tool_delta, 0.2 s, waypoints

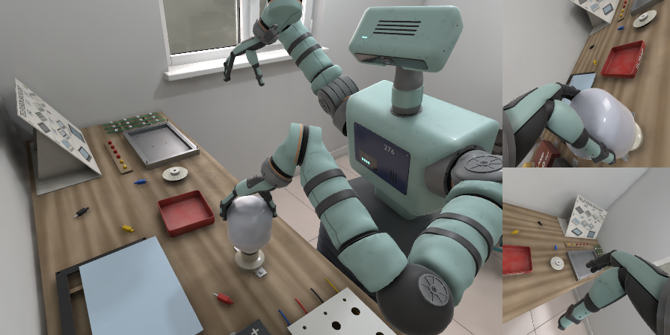R -20 234 781, 0 100 0, -91 0 42, 81, tips 13 -10 103, 18 89 104, 3 90 105. L -4 440 496, 0 100 0, 100 0 -2, 81, tips 13 13 102, 18 -92 102, 3 -92 104. Base. Camera 591, 0 54 84, 100 0 0

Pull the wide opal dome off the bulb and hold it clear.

R500500500 L501501491500500500497t503448498i499542502m501524501 B500500500
